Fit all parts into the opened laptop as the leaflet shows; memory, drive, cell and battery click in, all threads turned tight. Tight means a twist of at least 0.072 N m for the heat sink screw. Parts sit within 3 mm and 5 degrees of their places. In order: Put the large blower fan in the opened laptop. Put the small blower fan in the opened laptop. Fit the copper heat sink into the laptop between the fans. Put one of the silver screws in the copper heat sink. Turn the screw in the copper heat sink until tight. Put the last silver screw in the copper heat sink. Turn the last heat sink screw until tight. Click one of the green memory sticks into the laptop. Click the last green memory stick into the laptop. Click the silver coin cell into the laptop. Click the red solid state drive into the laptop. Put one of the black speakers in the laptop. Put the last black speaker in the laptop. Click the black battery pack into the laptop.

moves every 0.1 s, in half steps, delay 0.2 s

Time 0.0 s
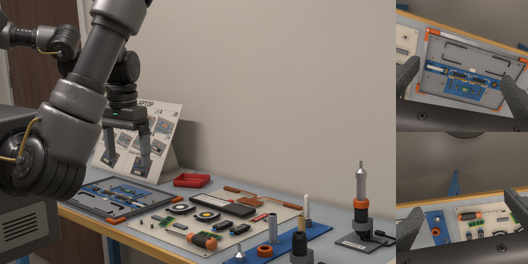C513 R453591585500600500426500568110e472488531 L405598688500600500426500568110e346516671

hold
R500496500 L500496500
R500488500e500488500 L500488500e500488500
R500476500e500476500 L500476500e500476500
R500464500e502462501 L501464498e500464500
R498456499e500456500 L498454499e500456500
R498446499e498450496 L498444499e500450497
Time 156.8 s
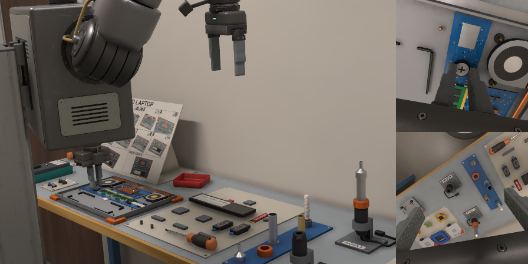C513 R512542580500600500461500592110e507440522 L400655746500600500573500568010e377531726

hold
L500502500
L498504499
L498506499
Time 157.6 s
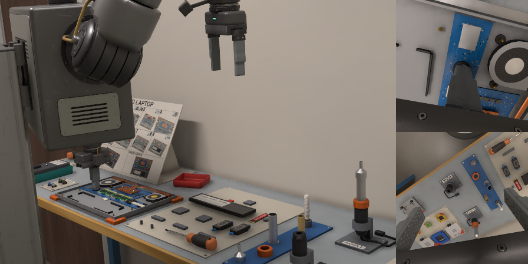C513 R512542580500600500461500592110e507440522 L400657746500600500573500568000e378532726

L500512500
L500514500
hold
hold
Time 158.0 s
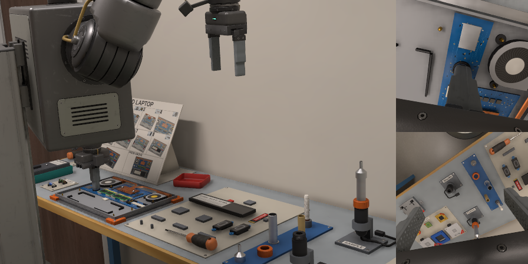C513 R512542579500600500461500592110e507440522 L400657746500600500573500568000e378532726

L500508500
L500504500
L500502500
L501496498
L508478493500498500500
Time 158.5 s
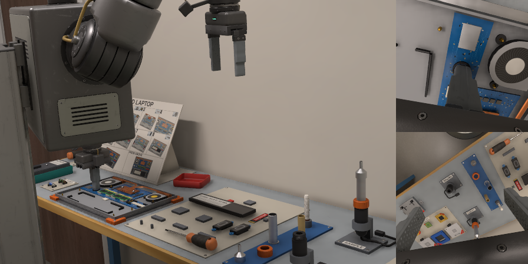C513 R512542580500600500461500592110e507440522 L400657746500600500573500568000e378532726

L521458486500494500500
L551460466500482500500
L579478447500472500529
L596494435500466500500
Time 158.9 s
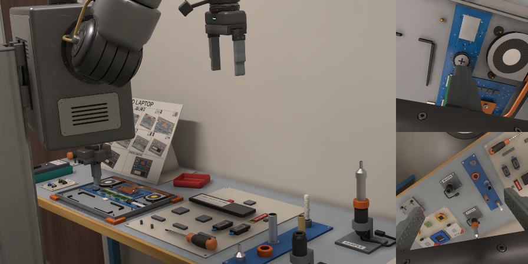C513 R512542580500600500461500592110e507440522 L403652744500600500571500570000e376530726

L601498434500464500500e555518514
L599500435500464500500e565520515
L601500434500464500500
L598500432500464500500
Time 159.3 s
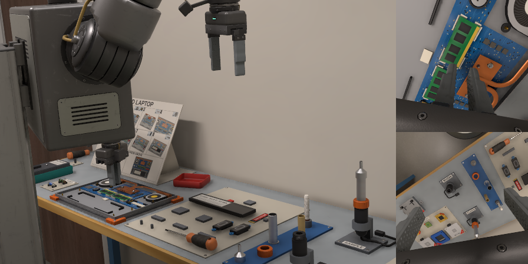C513 R512542580500600500461500592110e507440522 L421650732500600500553500585023e381532727

L598498432498464499500
L600500433498464499500
L600502433500464500500
L600500433500464500500e602530493
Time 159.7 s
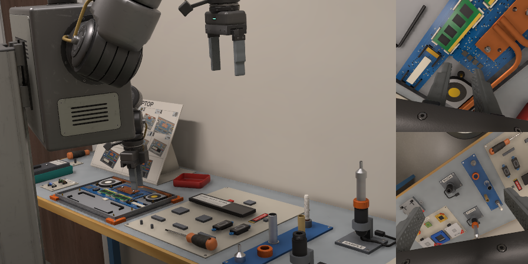C513 R512542580500600500461500592110e507440522 L441650718501600500531500595029e396537730

L600500433499464502500e605526488
L600498433500464500500e607524482
L600500433500464500500e605526475
L600500433500464500500e602524470
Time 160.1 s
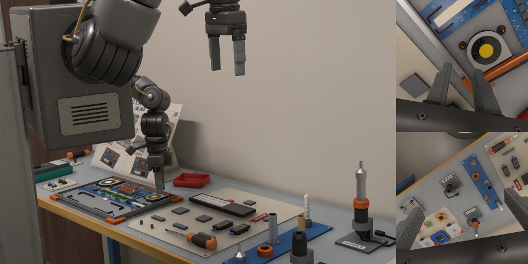C513 R512542580500600500461500592110e507440522 L461651705500600500506500600029e416542729

L597500434500464500500e602522463
L597500434500466500500
L599500435500466500500
L602500437500464500500
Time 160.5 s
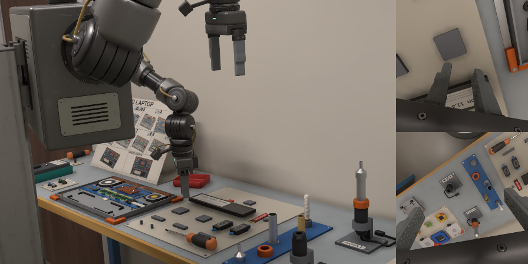C513 R512542580500600500461500592110e507440522 L481651692500600500482500598029e437547723

L602500440500464500500
L606500445500464500500
L609500451500464500500
L613498456500464500500
